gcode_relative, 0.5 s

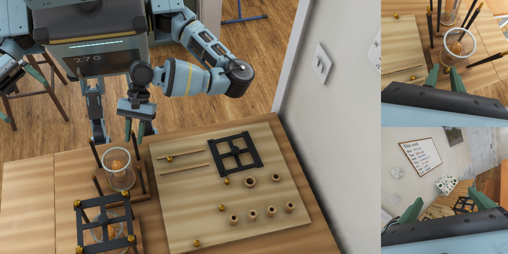R 516 -144 449, 75 66 -7, 63 -75 -20, 110. L 461 79 149, 57 -25 -78, -40 -92 0, 28. Base. Camera 1162 148 1134, -59 9 -81, 17 99 -1

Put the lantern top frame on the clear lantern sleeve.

T2 G91 G1 X-0.2 Y1.3 Z47.2
